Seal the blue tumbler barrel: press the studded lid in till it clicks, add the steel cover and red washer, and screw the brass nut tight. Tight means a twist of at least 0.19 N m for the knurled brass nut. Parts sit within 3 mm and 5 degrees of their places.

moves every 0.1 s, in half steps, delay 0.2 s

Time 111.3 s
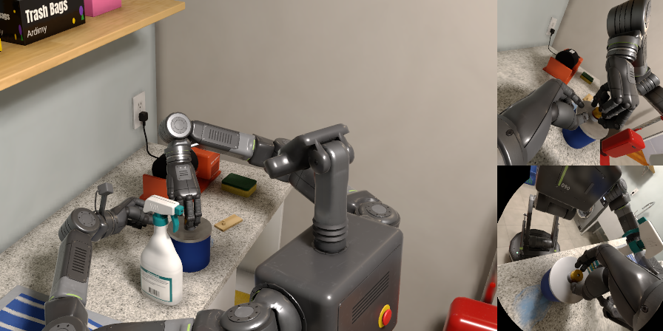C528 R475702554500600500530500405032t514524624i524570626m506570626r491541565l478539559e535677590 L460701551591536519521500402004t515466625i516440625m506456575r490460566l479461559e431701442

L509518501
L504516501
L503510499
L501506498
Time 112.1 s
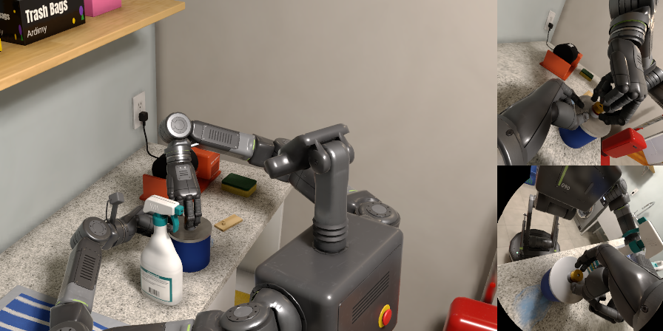C528 R475702554500600500530500405032t514524624i524570626m506570626r491541565l478539559e535677590 L464707552591536519521500402003t516466625i516440625m506456575r490460566l479461559e432704442

L503500499
Lt497501500
Li499499500
Lt499498499i500502499m500500499
Lt499493498i501508498m500500497r500499498l500500498
Lt500490497i502510497r500500497
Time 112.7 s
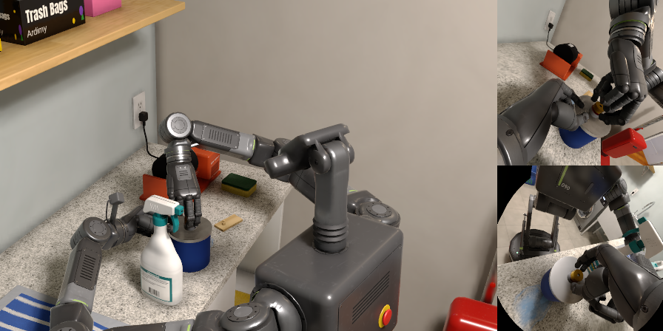C528 R475702554500600500530500405032t514524624i524570626m506570626r491541565l478539559e535677590 L464707552591536519521500402004t516467624i516440625m506456575r490460566l479461559e432704442

Rt501503500i500496500m500497500 Lt500488496i502511496m500500497r500500497l500500497
Rt501505500i500494500m500494500 L503500499t498506502i499493502m500500502r500500502l500500502
R503498499502502501500t500505500i500494500 Lm500500502r500500502l500500502
R504498501502510501500t500505500i500494500m500494500 Lr500500502
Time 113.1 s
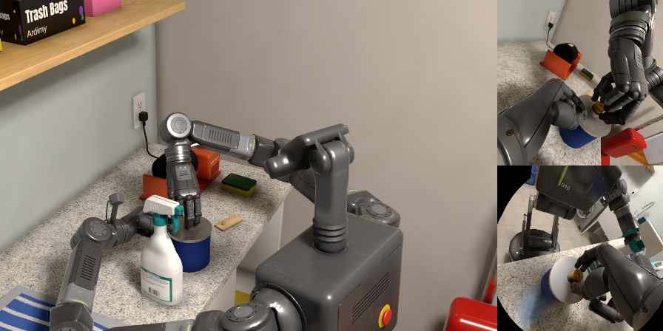C528 R475702554500600500530500405030t515524624i524569626m506569626r491541565l478539559e535677590 L464707552591536519521500402000t517460622i517448623m506456572r490460563l479461557e432704442

Rt500499500i500499500m500494500 Lt498506501i499495501m500500501r500500501l500500501
Rt501505499i499496499m500497499 L503502499t497505501i499496501
Rt502513497i499493498m500494497r499500498l501500499 Li499496501
R502498501500512500500t503520494i498490497m499491495r500500497l501500497 Li499496501
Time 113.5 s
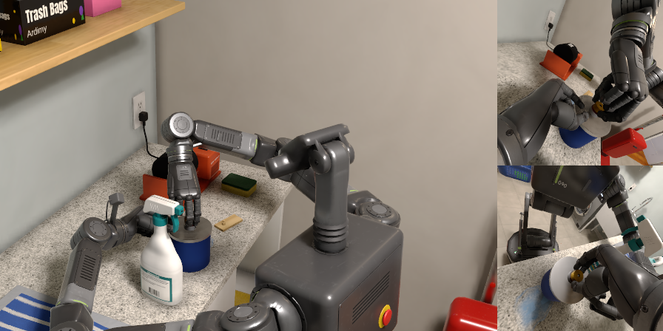C528 R475702554500600500526500403022t514527625i524564626m506564627r491541565l478539559e536677591 L464707552591536519521500402002t517465624i516442625m506456574r490460566l479461559e432704442

R503498499500528500500t503521493i498490496m499490495r500500497 Lt496503500i499496501
R503498499500558500500t503521493i498488496m499489495r500500497l501500497 L503502499i499496501
R503498499500588500500r500500497e573500539 L503500499
R503498499499608502500t502520494i498489497l500500498 Lt495502500i498495501
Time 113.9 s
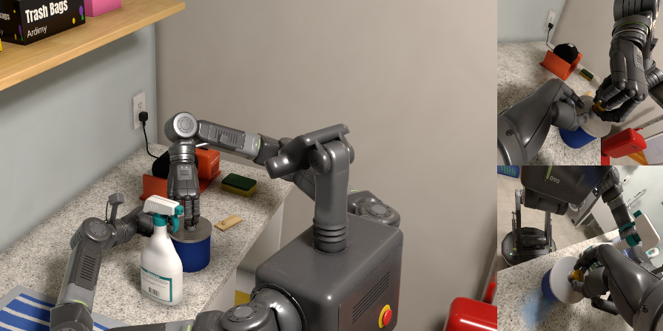C528 R475702555500600500513500401019t515529624i524563625m506564625r490540562l479539556e538678592 L464707552591536519521500402004t517467624i516441625m507456574r490460566l478461559e432704442

R503496499499612502500t502519494i498490497m500490496r500500497l500500498
R500498500499612502500t503520494i498489497m500489496l500500498
R500498500500610500500r500501497l500501498e562466515 Lt496501501
R500498500500606500500 Li499498501
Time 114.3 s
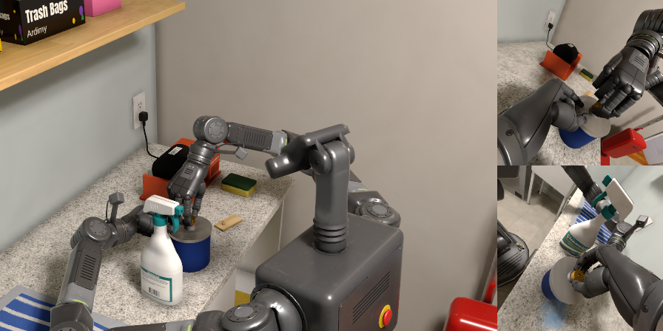C528 R475702554500600500450501413019t514529624i524563626m506564625r490540560l479539554e554677599 L464707552591536519521500402006t516468624i515439626m507456574r490460566l478461560e432704442

R501498498500604500500l500501499
R501498498500604500500r499501499l500501499 L503502499t495501500i499500500
R500498500500604500500e481446485
R500498500502588501500t503513496i498493497m500493497 L503502499
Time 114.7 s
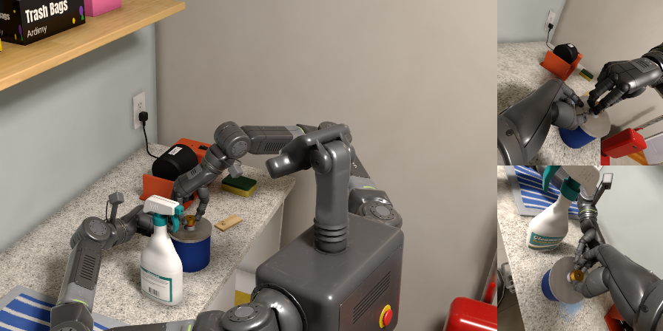C528 R475702554501600500402501480018t513530624i524562626m506563625r491541557l479541552e563670601 L464707552591536519521500402006t515467625i515438626m507456574r490460566l478461560e432704442

R502498501502536501500t501503499i500498499m500498499r501500500 Lt495500499i499501499
R502498501500480500500t500499500i500501500m500501500l500499501 Li500502499
R502498501498436499500t500499500i500502500m500502500
R502498501498410499500t500499500i500502500m500502500
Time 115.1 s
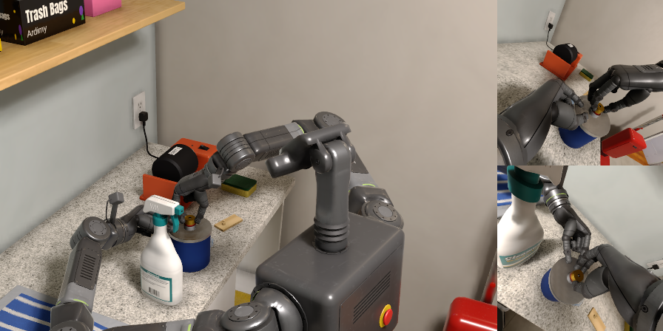C528 R475702554500600501402500522020t513528624i525563625m506564625r490542557l478541551e560662599 L464707552591536519521500402005t515467625i515439626m507456574r490460566l478461560e432704443

R503498499499400502500t500498500i500502500m500503500
R501496498499400502500t500496500i500506500m500505500r499499502l501500502e485552504 L501500498
R501498498499396502500t501497500i499505500m500504500r500497503l501498503
R500500500500388500500i499503500r499499506l501499505
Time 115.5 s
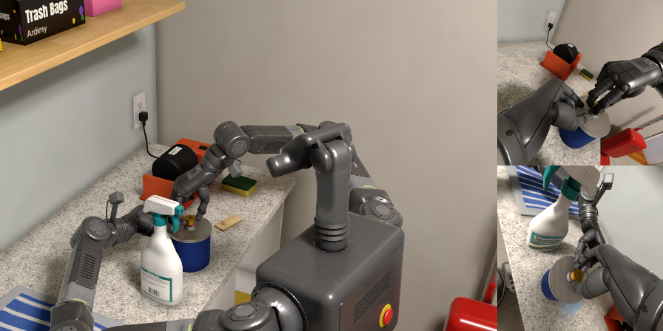C528 R475702555501600500408501462025t514526624i525566626m506567626r491542557l478540552e563670601 L464707552591536519521500402005t515468624i516440625m507456574r490460566l478461560e432704443

R500498500500384500500t501500500r500500504
R502498497500384500500t501501500i500498500m501499500r500501506l500500503
R502498497499384502500t501505500i500494500m501495500r500500504l500500503e410498459 Lt495499499
R501498498499384502500i500494500
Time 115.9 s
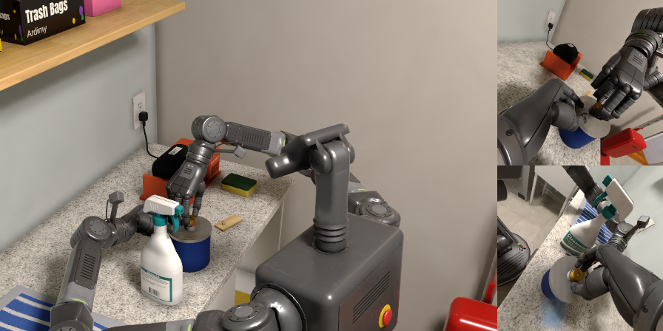C528 R475702555501600500452500412031t514524624i524570626m506570626r490540562l479539557e553678599 L464707552591536519521500402005t515468624i516440625m507456574r490460566l478461560e432704443

R501498498502422501500t500505500i500494500m500494500 Lt495499500
R501498498503482499500t500504500i500493500m500494500
R502498501503544499500t499500500i500496500m500494500
R503500502502586501500t500506498i499496498m500498498e572498540
